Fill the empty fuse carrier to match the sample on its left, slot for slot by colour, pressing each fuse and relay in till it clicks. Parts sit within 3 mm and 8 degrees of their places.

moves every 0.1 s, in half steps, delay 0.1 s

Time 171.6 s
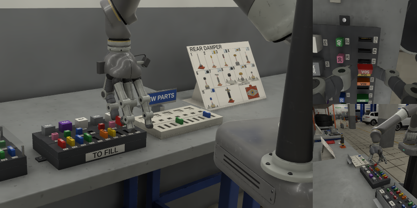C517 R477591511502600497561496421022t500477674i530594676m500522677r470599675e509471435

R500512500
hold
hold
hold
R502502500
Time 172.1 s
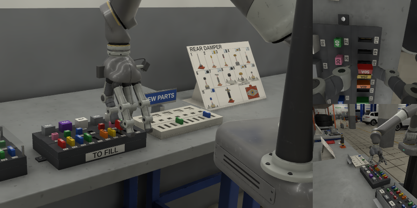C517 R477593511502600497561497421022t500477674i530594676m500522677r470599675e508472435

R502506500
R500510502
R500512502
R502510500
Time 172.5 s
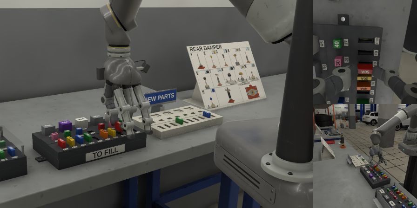C517 R477595511502600497561497421022t500477674i530594676m500522677r470599675e507472436

R502508498
R500504500
hold
hold
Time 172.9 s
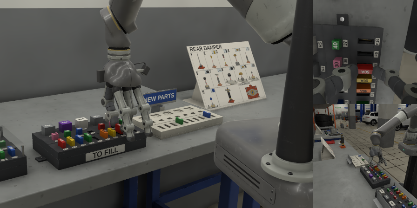C517 R477596511502600497561497421022t500477674i530594676m500522677r470599675e507473436

R500514500
R500526500
R500522500
R502514500
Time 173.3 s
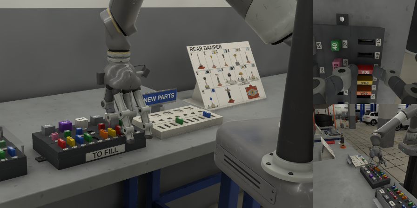C517 R477598511502600497561497421022t500477674i530594676m500522677r470599675e506474437

R502502500
R502496500
R500494500
hold
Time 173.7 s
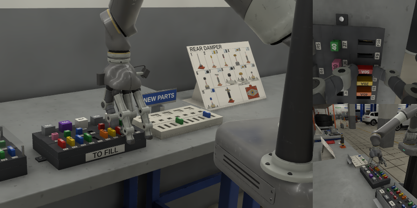C517 R477598511502600497561496421022t500477674i530594676m500522677r470599675e506474437

hold
R500496500t500525489m500459479r500499500
Rt500509497m500485495
R502494500t500499500m500501500r500501500
R502490500t500498500m500502500r500501500
R500478500t500497500m500503500
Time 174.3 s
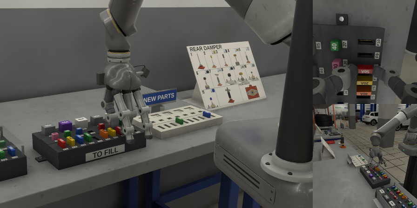C517 R477598511502600497561496421024t500476675i530594676m500523678r470598675e506474437

R502468500
R509470506i500509496m500502500r500507496
R517478514t500497500i500517491m500502500r500514491
R530484529i500517491m500502500r500515491
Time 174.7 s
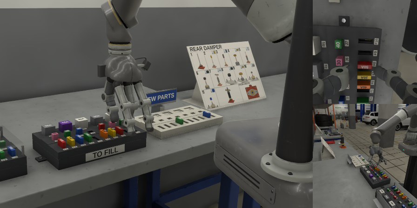C517 R478592512502600497561497421030t500473675i530596676m500526678r470600675e509471436

R546488543t500497501i500516490r500515490
R560492554500500500500i500515489m500502500r500513490
R568496560i500512491r500507494
R572500565502500500500r500505496
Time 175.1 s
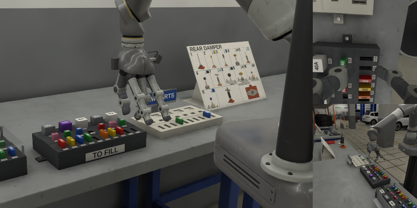C517 R487589520502600497561497421034t500470675i530617664m500528678r470618663e511469441

R572500565i500503497r500505496
R572500565i500502498
R573500566502500500500i500503497
R570500563i500504496r500502498
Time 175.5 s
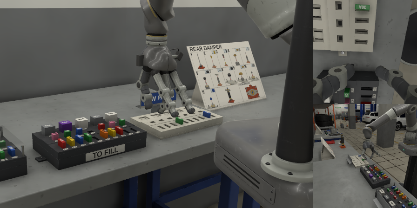C517 R504589535502600498561497421036t500470676i530621660m500529678r470623659e515470452

R565500559
R555508549502500500500i500504496
R543520538i500503497r500503497
R527532525
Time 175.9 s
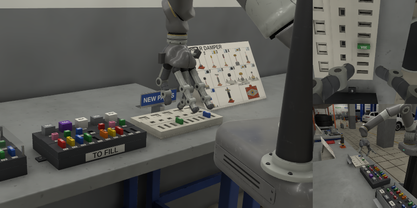C517 R517590547501600498561498421036t500470676i530621660m500529678r470622659e518472463

R513544513
R505544505502500500500i500503497
R502538500
R500530498
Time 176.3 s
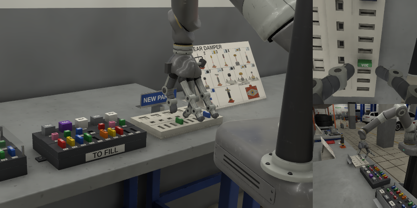C517 R522599552501600499561498421036t500470676i530620661m500529678r470622659e518476469

R500520498i500503497
R500510500
Ri500503497
Rt500499500i500503497
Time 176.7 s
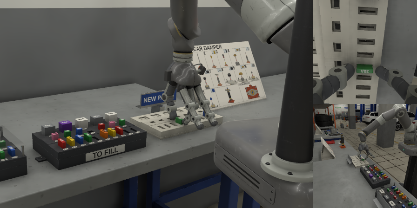C517 R522603551501600499561499421036t500470676i530619662m500529678r470622659e516478471

Ri500506494
Rt500504500m500497500r500503498
Rm500496500
hold
Rt500505500m500496500
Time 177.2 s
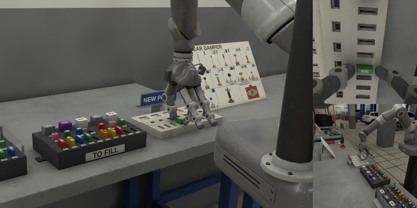C517 R522603551501600500561499421032t500472676i530619662m500527678r470623658e517478471

Rt500505500m500496500
Rm500496500
Rt500506498i500505495m500490497r500499501
Rt500519492i500502498m500470487r500494505
Rt500532484i500499501m500453473r500493506
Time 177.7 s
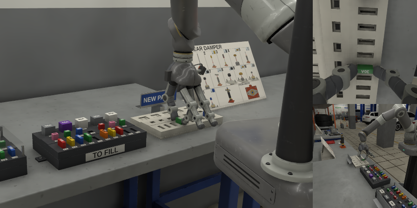C517 R522604551501600499561499421025t500475676i530619662m500523678r470624657e516478471

Rt500534482i500495504m500450469r500492506
Rt500535482i500494504m500449468r500492506
R500496500t500534483i500494504r500492506
R500490500i500494504r500492505
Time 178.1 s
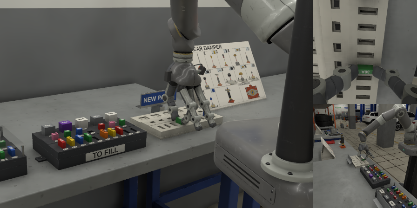C517 R522604552501600499561499421022t500478675i530612667m500522677r470615665e516478471

R500478500i500492505r500492505
R498464498r500492505
R492450492i500494503r500492505
R481442483i500496502r500492505
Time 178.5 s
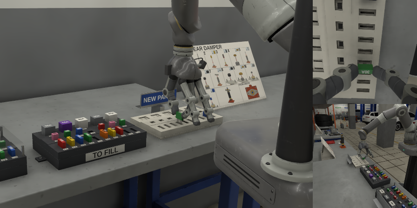C517 R522599551501600500561499421022t500478675i530605672m500522677r470606670e518476469

R466452468498500500500i500496502r500492504
R451466454i500495502
R435482441
R425492430498500498500i500496502r500497501
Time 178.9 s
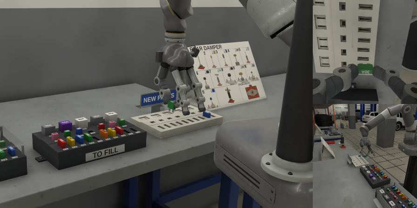C517 R513588543500600499561499421022t500478675i530599675m500522677r470597675e518470459

R422498427i500497501
R422500427498500500500
R425500430496500499500
R430500435
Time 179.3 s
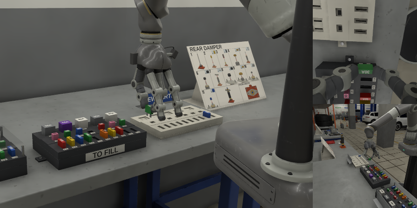C517 R495587527501600498561498421022t500478675i530595676m500522677r470594676e514468446

R440506446
R454510457
R471516473498500500500
R485520486
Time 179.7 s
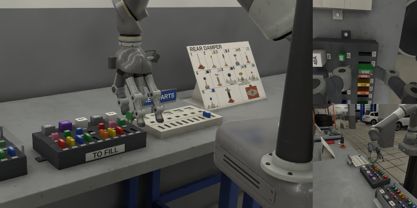C517 R483589516502600498561497421022t500478675i530595676m500522677r470594676e511469438

R493522494e496506507
R500520498
R502510500
hold
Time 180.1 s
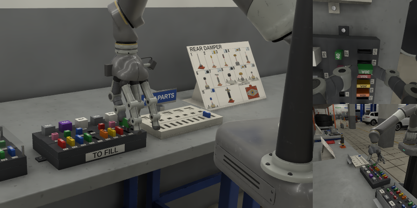C517 R482593514503600497561496421022t500478675i530595676m500522677r470594676e509471438

hold
hold
R502502502
R500506502
R500510500
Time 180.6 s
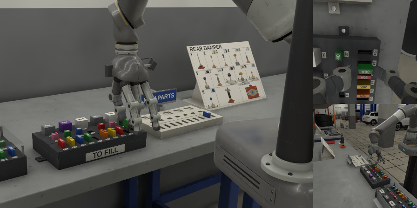C517 R482594515502600497561496421022t500478675i530595676m500522677r470594676e509471439

R500512500
R500512500
R500510500
hold
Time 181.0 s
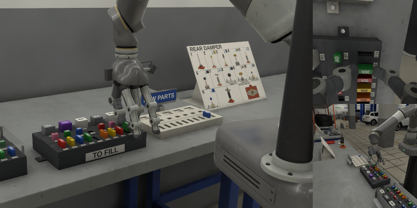C517 R482596515502600497561496421022t500478675i530595676m500522677r470594676e508472439

hold
R500516500
R500526500
R500522498
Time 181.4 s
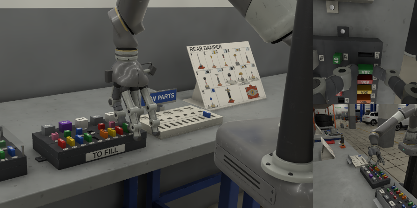C517 R482598515502600497561496421022t500478674i530595676m500523677r470594676e508473440

R500514498
R502502498
R502496500
R502496500
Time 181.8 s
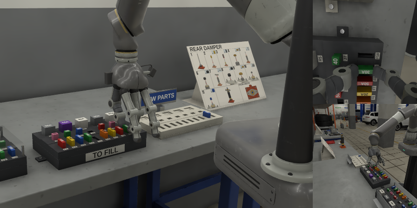C517 R482598515502600497561496421022t500478674i530595676m500523677r470594676e507473440

hold
R500496500
hold
Rt500526488m500459479
Rt500509497m500485495
